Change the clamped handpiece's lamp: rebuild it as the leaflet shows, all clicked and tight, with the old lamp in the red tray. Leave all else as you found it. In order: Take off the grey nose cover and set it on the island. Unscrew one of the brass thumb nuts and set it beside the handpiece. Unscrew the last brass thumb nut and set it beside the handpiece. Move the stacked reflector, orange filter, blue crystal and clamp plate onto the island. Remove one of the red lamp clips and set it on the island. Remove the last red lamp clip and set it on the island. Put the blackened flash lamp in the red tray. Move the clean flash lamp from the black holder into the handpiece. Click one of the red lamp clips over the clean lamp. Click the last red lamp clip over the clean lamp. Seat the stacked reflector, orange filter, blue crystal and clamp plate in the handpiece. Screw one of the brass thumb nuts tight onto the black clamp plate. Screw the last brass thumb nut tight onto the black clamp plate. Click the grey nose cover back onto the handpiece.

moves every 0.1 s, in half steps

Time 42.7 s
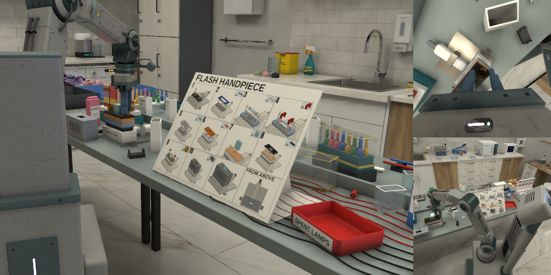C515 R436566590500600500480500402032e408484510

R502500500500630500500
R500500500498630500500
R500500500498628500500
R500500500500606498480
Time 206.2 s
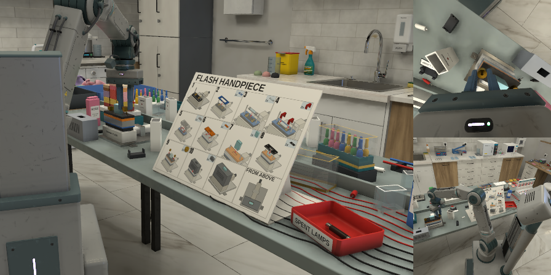C515 R436563589500600500403500523022e426483504

R502502512
R502504510
R500508506
R500510502
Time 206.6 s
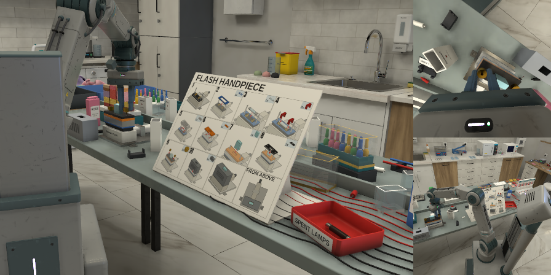C515 R436564591500600500403500524022e427484506

R500512500
R500512500
R500512500
R498510500502500502500
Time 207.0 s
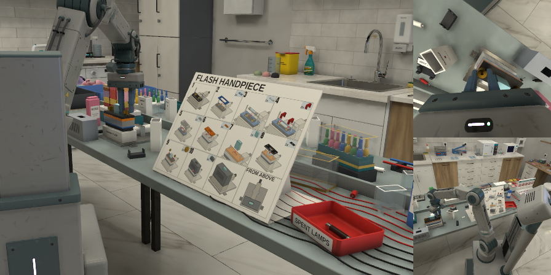C515 R436566591501600500403501524021e427484506

hold
R500500500500500500500
hold
hold
hold
